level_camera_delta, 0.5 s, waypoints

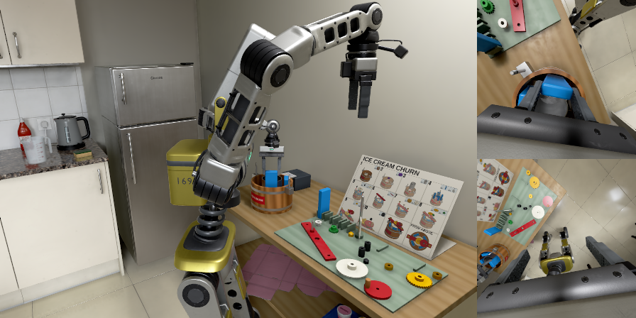R 291 137 825, 0 100 0, -13 0 -99, 110. L 138 518 1428, -3 98 -20, -99 -1 13, 54. Base. Camera 712, -1 30 95, 100 2 0

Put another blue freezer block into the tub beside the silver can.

L499547500500500500490 B500500500
